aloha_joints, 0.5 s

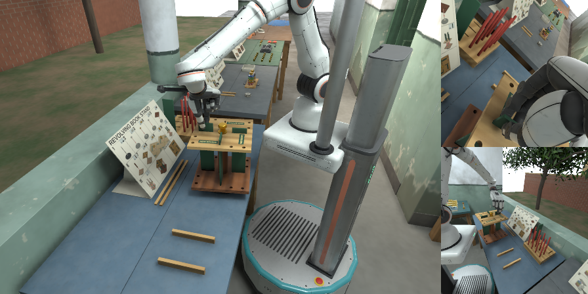R joints -65 20 103 -62 103 99, 360 355 297, -5 -8 -100, 54 -84 4, 1, tips 21 55 176, 33 77 178, 9 77 178, -14 61 79, -31 59 72. Torso joints 575. Base. Camera -312 1052 816, 54 -64 -55, -77 -63 -1
[-1.131, 0.351, 1.794, -1.082, 1.791, 1.729, 0.00, 0.021, 0.055, 0.176, 0.033, 0.077, 0.178, 0.009, 0.077, 0.178, -0.014, 0.061, 0.079, -0.031, 0.059, 0.072, 0.575, 0.000, 0.000, 0.000]

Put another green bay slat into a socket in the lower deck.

[-1.130, 0.365, 1.808, -1.069, 1.757, 1.757, 0.00, 0.022, 0.072, 0.170, 0.031, 0.068, 0.175, 0.008, 0.069, 0.174, -0.014, 0.061, 0.079, -0.030, 0.059, 0.072, 0.575, 0.000, 0.000, 0.000]
